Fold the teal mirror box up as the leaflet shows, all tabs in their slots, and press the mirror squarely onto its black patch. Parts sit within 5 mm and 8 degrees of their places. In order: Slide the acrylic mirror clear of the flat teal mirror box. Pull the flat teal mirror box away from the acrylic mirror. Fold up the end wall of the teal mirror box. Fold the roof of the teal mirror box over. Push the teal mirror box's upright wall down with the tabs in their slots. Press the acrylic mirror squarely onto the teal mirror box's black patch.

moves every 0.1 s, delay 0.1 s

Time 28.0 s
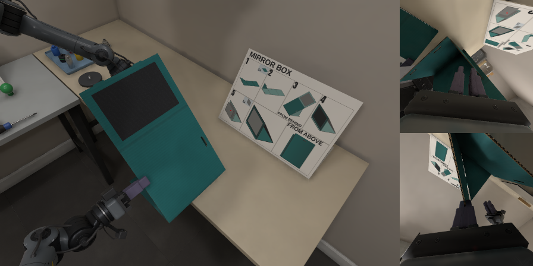C550 R462665345570500571448569551002e430619239 L471657411576541449560426531016e354586437

L475453510496497496500
L477453509500501500500
L478453507504503504500
R500500500 L478453507506504505500
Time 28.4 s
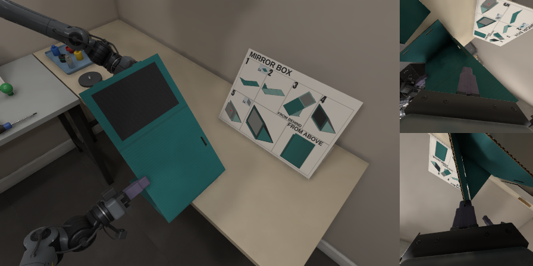C550 R462665345570500571448569551002e430619238 L459636415580534451555425538000e339570440

L478453506506505506500
L479455504505505506500
L484458499505504505500
L494464489503503503500
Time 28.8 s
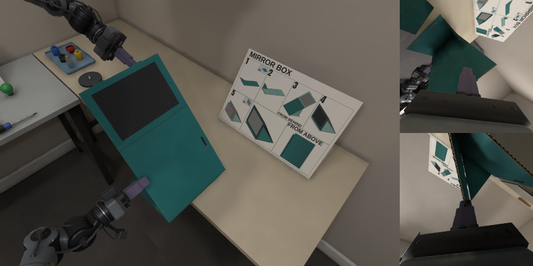C550 R462665345570500571448569551002e430619238 L450616418573546450564428527000e331547443

L504471479502502502500
L512481473
L516492472
L518505476
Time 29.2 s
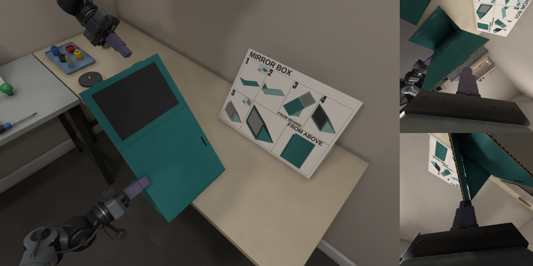C550 R462665345570500571448569551002e430619238 L450603410570550450567429522000e329541443

L515516482
L505524493500499500500
L493529503500498501500
L483533511500497501500
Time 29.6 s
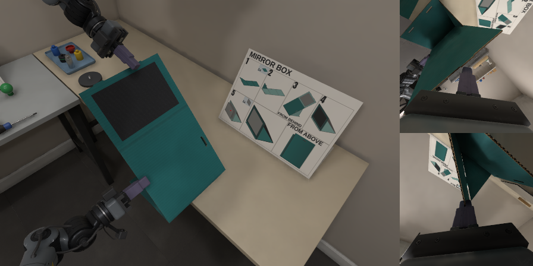C550 R462665345570500572448569551002e430619238 L456609402571550450567429523000e334552444

L477536514500496501500
L477540512500495501500
L480543509501495501500
L484546505501495501500
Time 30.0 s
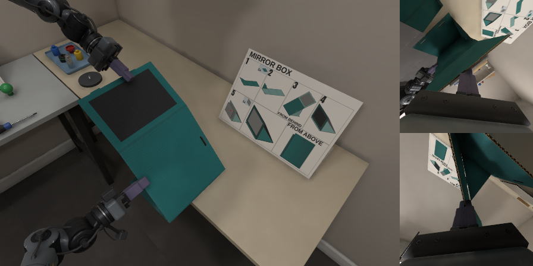C550 R462665345569500572448569550002e431619238 L448624408573551454566430527000e330550442

L488547501500494501500
L492547496500494502500
L496547493501495502500e506531494
L502546489501495501500e508535492
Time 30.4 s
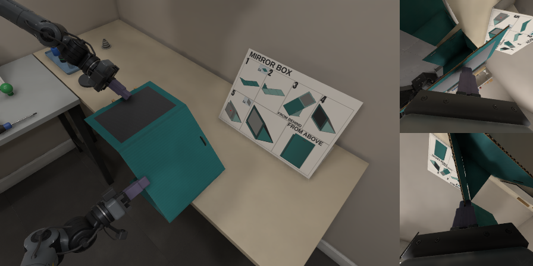C550 R462665345569500572448570550002e431619238 L442644409575553461565431532000e330559440

L506545485500494501500e509539489
L510543480500494502500
L513539477501495502500
L517534473501495501500
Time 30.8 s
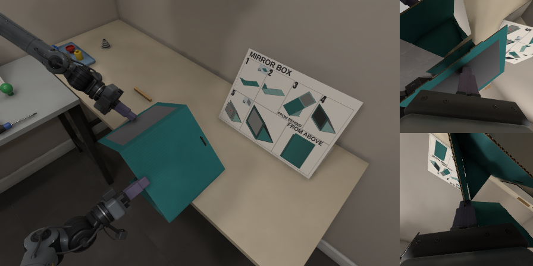C550 R462665345569500572448569550002e431619238 L444664403578554467563431536000e334576436

L520531470501494502500
L523525469500494502500
L523519469500495501500
L519513473501495501500
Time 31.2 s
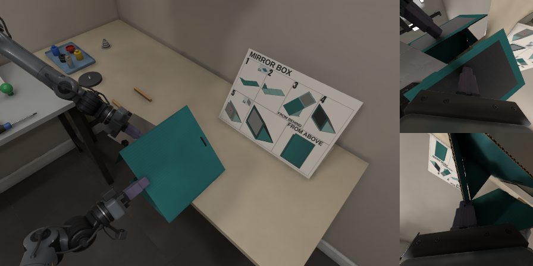C550 R462665345570500572448569550002e430619238 L453678390579556474561432541000e341593427

L515508478501496501500
L511504486
L507502492500499500500
hold
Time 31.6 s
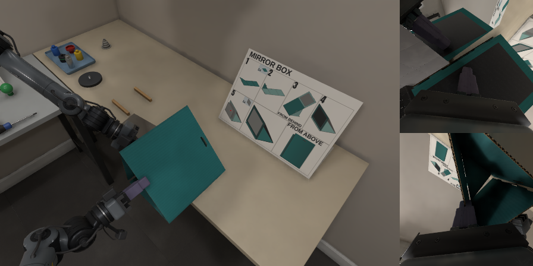C550 R462665345570501571448569550002e430619238 L460682381579557479560433543000e345601420

hold
hold
hold
R499502502499500499500 L500502499
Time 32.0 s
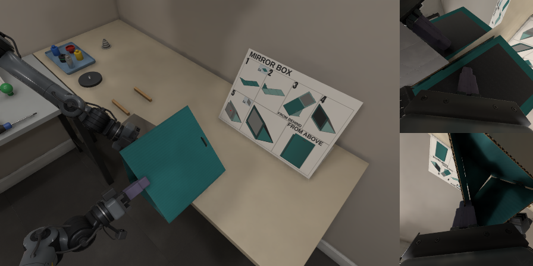C550 R462665345570501571448569550002e430619238 L460682380580557480559433544000e345602419

R498503502498500498500 L500503498
R498503502498500498500 L500502498
R498503502498499498500 L502501498
L503502496
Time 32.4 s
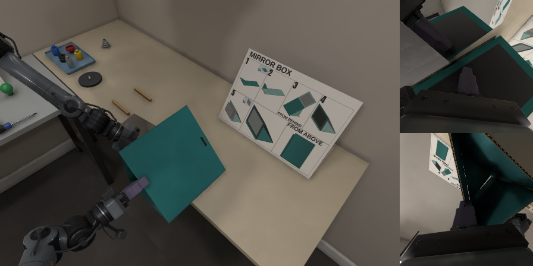C550 R461666345571499571450571550002e429620240 L460683380580557480559432544000e346602419

L505502495
L505502494500500501500
L506502493
L506502492
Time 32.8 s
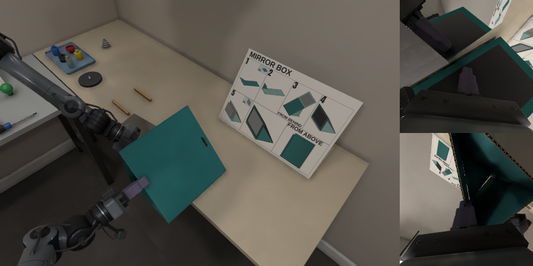C550 R461666345571499571451571550002e429620240 L461683379579557480560433544000e346603418

L504500496
R497503502498499500500 L502500497
R497504503497499499500 L502500497499500500500
R497505503497498499500 L501500498
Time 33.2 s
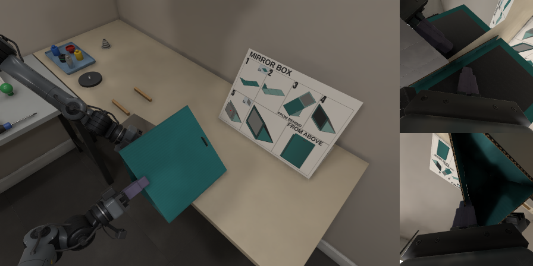C550 R461666345571499570452572550002e429620241 L462683378579558481560433544000e347604417

R498505503496498499500 L501499499
R498505504 L501498499
R499505503497498500500
R500503502498498502500
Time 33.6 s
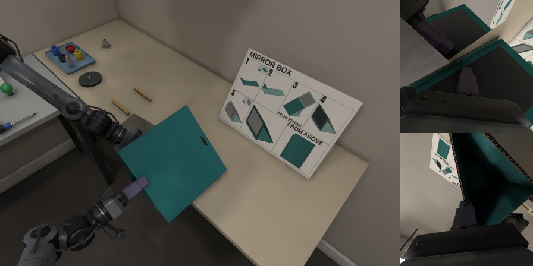C550 R461666346571498570453573550002e428620242 L462683378579558481560433544000e347604417

R501501500499498503500 L500498499
L496496500500500499500
R499501500 L492493503502500499516
R499501500499499501500 L483490509504500498500
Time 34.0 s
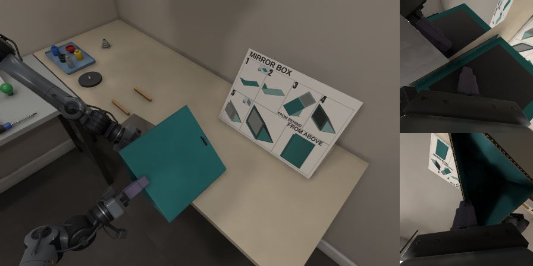C550 R461666346570499571451572549002e429620240 L461682378580557481559433544000e346604418

L474487514505500497500
L464489519506500497500
L459491522507500497500
L457493523508499497500
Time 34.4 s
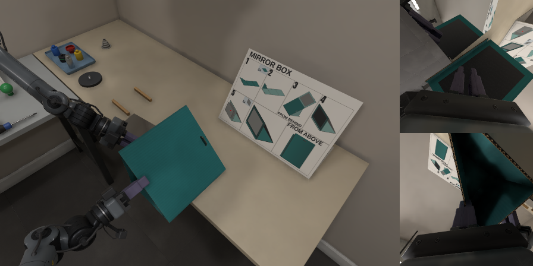C550 R461666346570500572450571549002e429620240 L448677385582556485557427538016e337596422

L456495524508499496500
L455497524509500496500
R500501500499500500500 L455500524511500496500
L456503524513500496500
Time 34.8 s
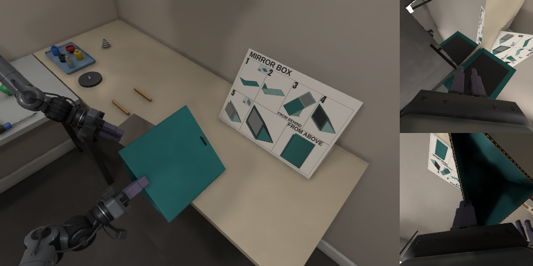C550 R461666346570500571450571549002e429620240 L431675394584553492553421530016e327584426

L456506524514499497500
L457506523514499497500e492491499
L461506521512500497500
L472504516509500498500
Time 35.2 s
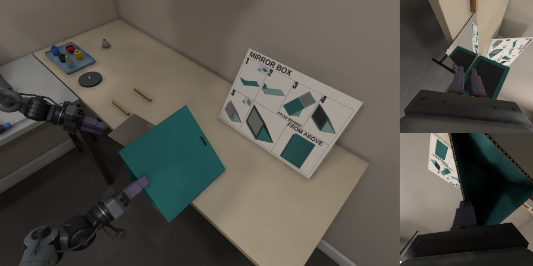C550 R461666346570500571450571549002e429620240 L409677406587549504548413511016e321577426

L483503509506500499500
L492502504
L498501501
hold
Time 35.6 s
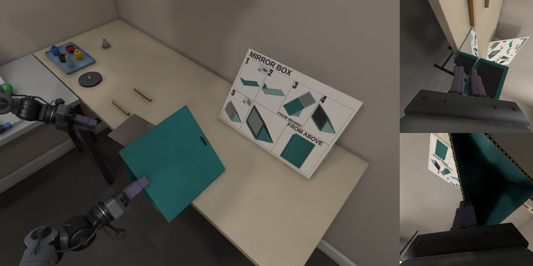C550 R461666346570500571450571549002e429620240 L403678410588547507547412504016e319576425

hold
R503500501 L501503500501500497506
R506500504 L501507501501500494500
R513501507 L503512500501500489500
R518501510 L503517501501500485500
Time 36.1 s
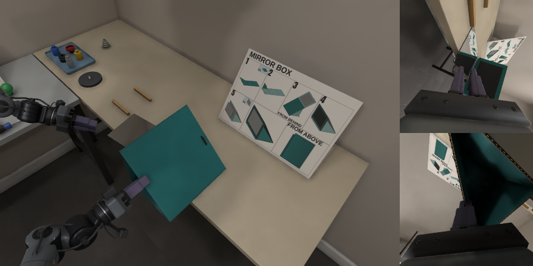C550 R462666346570500572450571549002e430620240 L403680410590543508543410503016e320580423

R521501511 L503520500501500483500
R521501511 L504520500501499482500
R519501510 L506519500502499483500
R516501508499500500528 L508516500502500486500
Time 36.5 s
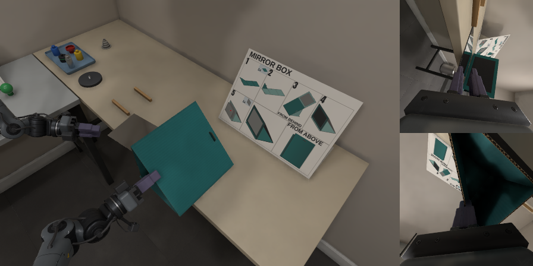C550 R470666351570500572450571549002e434621243 L404688410598519508519402502022e323599406

R511501505 L513511501501500491500
R506501503 L518506502500500494500
L518502503500500496500
R501500501500501499500 L516500502501500498500
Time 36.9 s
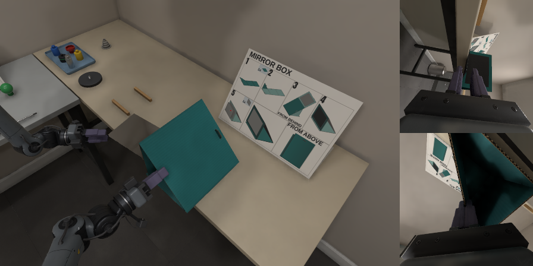C550 R475666353570501572449571548011e436621244 L410693410600503508503400501022e335613390

R500500500 L510500501501499499500
R498500499 L505500501500499499478
R493500493
R488500488e499498491
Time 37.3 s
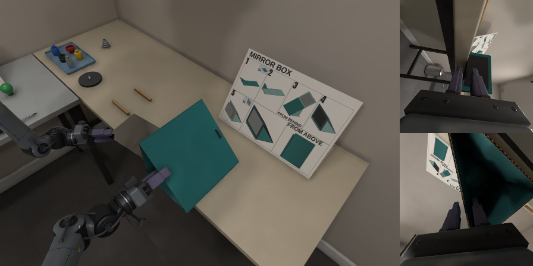C550 R475666353570500571450572549030e436621245 L415693411600500509500400500022e339615389

R483500483
R482500481
R484500484
R490499490
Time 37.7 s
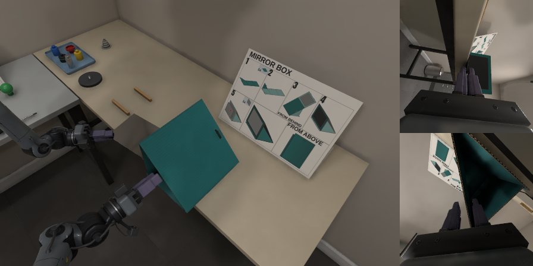C550 R468666347570500571450572549030e433620240 L415693411600500509500400500003e339615389

R496500496 L500498501
L500494500
L500487500
L500482500
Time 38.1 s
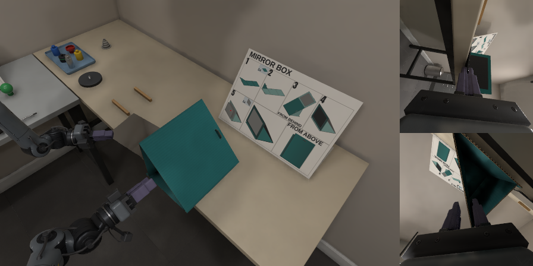C550 R465666344570500571450572549030e432619238 L415692411600500509500400500002e338614390

L500484501
L500489500
L500494499
hold
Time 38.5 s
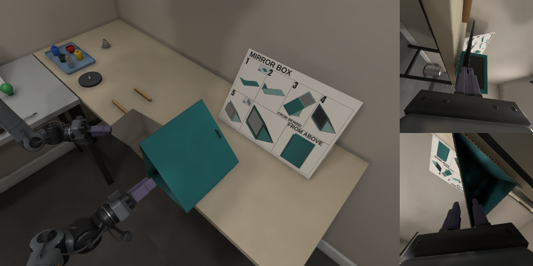C550 R465666344570500571450572549030e432619238 L415686411600500509500400500002e332609397

hold
hold
R501498500500499503540 L501497499498499499500
R502495501501498506540 L502494497495498499500
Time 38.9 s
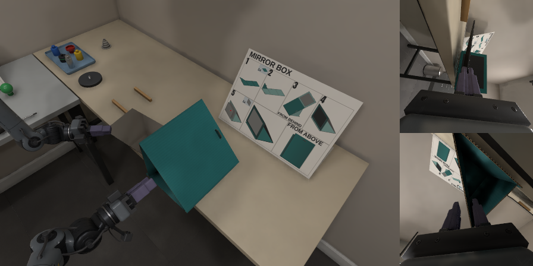C550 R465666344570500571450571549030e432619238 L415685411600500509500400500002e331609397

R505492502501497510540 L504491494492496499500
R506488504502497515540 L505488493490493499500
R506486503502496517540 L506486492488492499500
R506486503502495518540 L506485491486492499500
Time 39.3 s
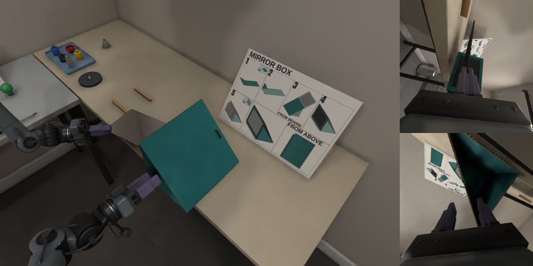C550 R468662345566511574436560548057e437617232 L417681408598501517499401514002e328606398

R507485504503495518500 L506484491486492498500
R506485504503495518500 L506484491487492498500
R506485504502495518500 L506485491486491499500
R506485504502496518500 L507485490486491499500
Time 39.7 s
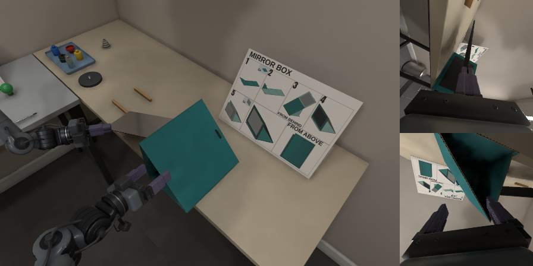C550 R470655347555525580418537544090e446613224 L420674404595505529494406534002e323603398

R506484504503496518500 L508485490486492498500e496498498
R505484504503495518500 L509486491486492498500
R506484504502495518500 L510486491487491498500
R506484504502495518500e531484492 L510486490486491498500
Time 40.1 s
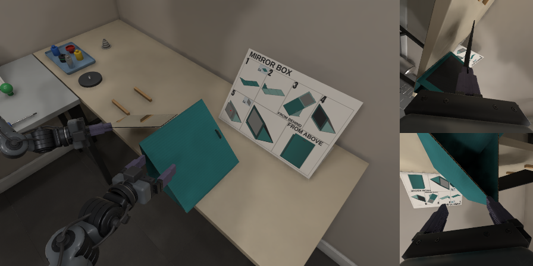C550 R472648349541536584409511540090e456608218 L423668400591511540487416552002e320602397

R506484504503495518500e532482493 L509486490486492499500
R505484504503495518500e530482494 L509486491487492499500
R505484505502496518500 L511487491487491498500
R506485506500497517500 L512489490486491498500
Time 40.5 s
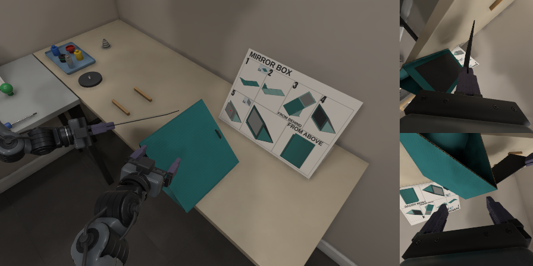C550 R475641350524541588407484533090e469600215 L427662396585520549478429567002e319602393

R508490512497499513500 L513490490486492499500
R510496519492502508500 L514490491486492499500
R511500525487506504500 L514490491486491499500
R513504529484508501500 L515491490486491499500
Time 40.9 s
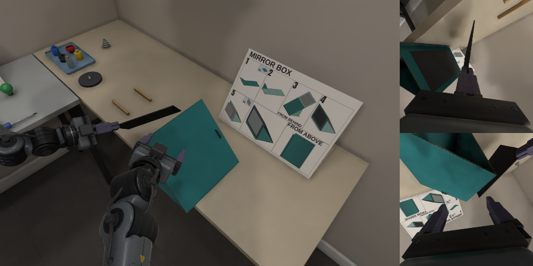C550 R479638357518552584411471536090e477599219 L433657392578530555467445577002e320605386

R513505530483508500500 L515491490487492498500
R513504530483508500500 L515492491487492498500
R513504529483508499500 L515494491486491499500
R514503529483508499500 L515495492486491499500
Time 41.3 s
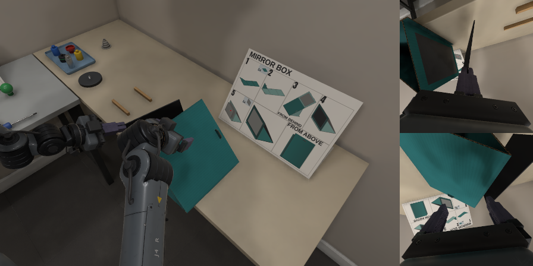C550 R485640370527571565417483553090e480609242 L440654387571541557456463582002e324610377

R513503529482508500500 L516497492486492499500
R512504529482508500500 L516499493486492499500
R511504528482508500500 L515499493487491499500
R512503527483508500500 L516499493487491498500
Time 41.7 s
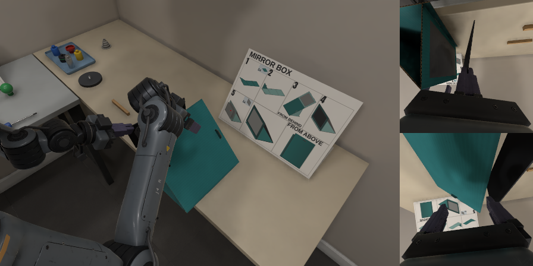C550 R491641383534585541424499565090e469618273 L447653384564553556444482581002e331614366

R511503526483508500500 L515500493487492499500e521507483
R510502525484508499500 L513500494489493499500
R508501519489506499500 L510499496492495499500
R505501511493503500500 L506500497494497499500
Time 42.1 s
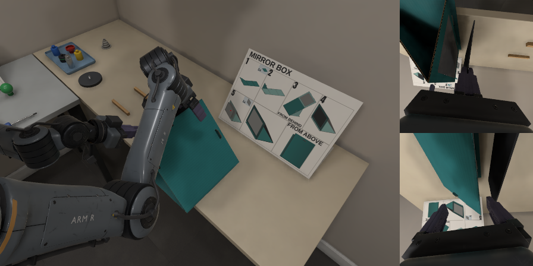C550 R495642394538591515433516572090e468611298 L453653381558562553435497576002e340618358

R501501504 L503500497
L501500499500499500500
hold
hold
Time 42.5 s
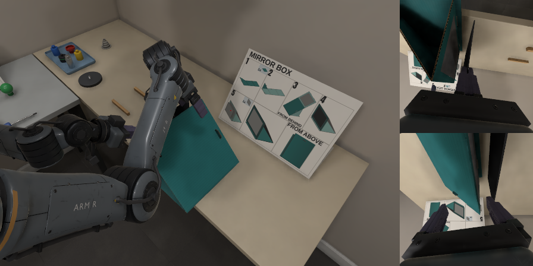C550 R496642396538592510434519572090e468608305 L454653380557564552433500574002e342618356

L502500498500500500500
L505501496
L510501492499500500500
R501500500 L512501489
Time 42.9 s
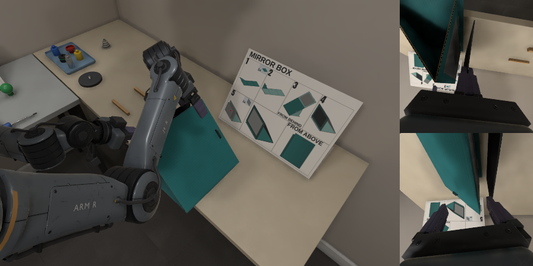C550 R496642396538592510434519572090e468608304 L456653379557564551433500574002e344619354

R501503501 L512501489499500501500
R502507502 L509501491
R503516503500499500500 L506500495
R505525505500497500500 L503500498
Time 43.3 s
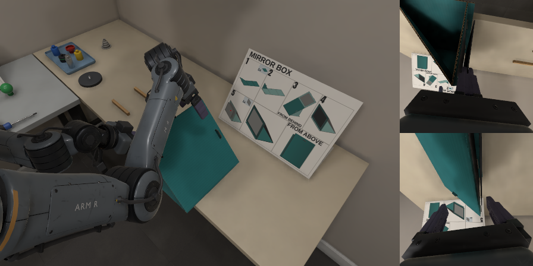C550 R497645397538592510434519572090e469608304 L461654374556566550433500574002e349619350

R506530506500497500500
R507529506500497500500
R505522505
R503514503500499500470
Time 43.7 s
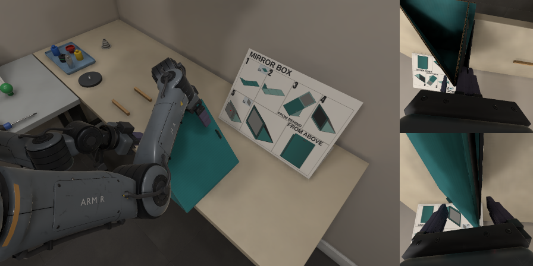C550 R500657399537592511431520569090e473605305 L461654374556566550433500574002e350619349

R501508501
R500504500
R500501500
hold
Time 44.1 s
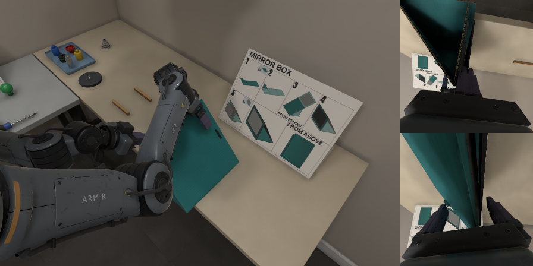C550 R500661400537592512430520569084e474604305 L461654374556566550433500574002e350619349

hold
hold
hold
hold
hold
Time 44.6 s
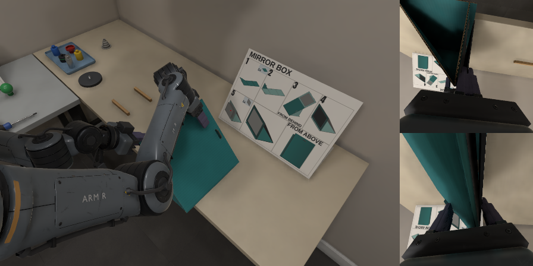C550 R500660400538592511430520569065e474604305 L461654374556566550433501574002e350619350

R500501500501500500505 L499500500500499500514
L499500501500499500511
R500501500 L498500501
hold
L498500501
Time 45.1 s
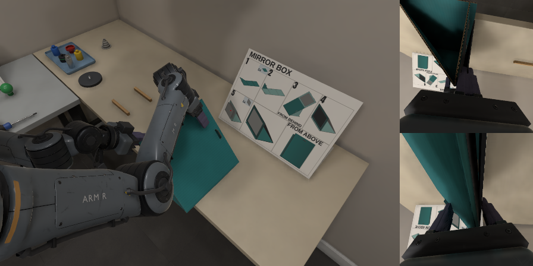C550 R500660400538592512431520569065e474604305 L461654374556566550433501574002e350619350

hold
L498499498
L496498496
L492495491e493495489
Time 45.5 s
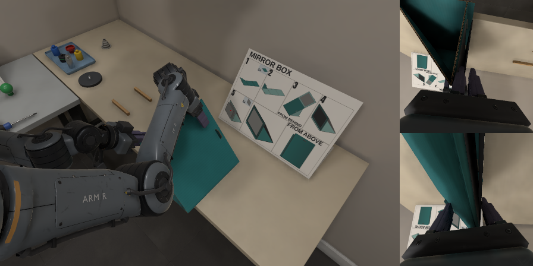C550 R500660400538592512430520569064e474604305 L460654375556566551432501573013e349619350

L489494488e488491481
L485495488500501500500e484491485
L481497491500502500500
L474503499500504500500
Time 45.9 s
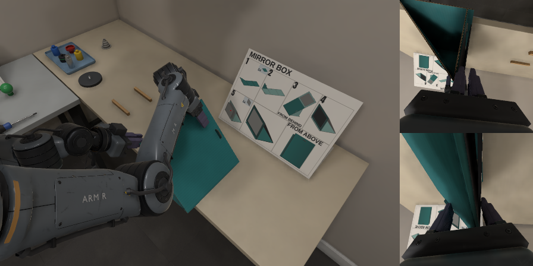C550 R500660400538592512430520569063e474604305 L456652371556566550433501574013e345616344

L468510507500506500500
L466514512500507500500
L468514513500507500500
L476510510500505500500
